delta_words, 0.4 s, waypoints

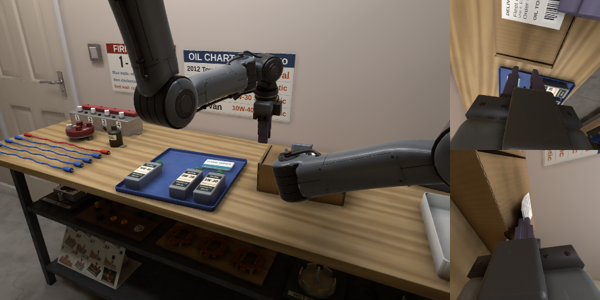R 222 353 760, 32 34 88, 11 -94 32, 0. L 120 312 840, 3 99 10, -34 10 -93, 28. Base. Camera 468, 0 39 92, 100 0 0

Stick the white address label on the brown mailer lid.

R down 2 near 1 tipaway 0 open 12 L right 0 B500500500
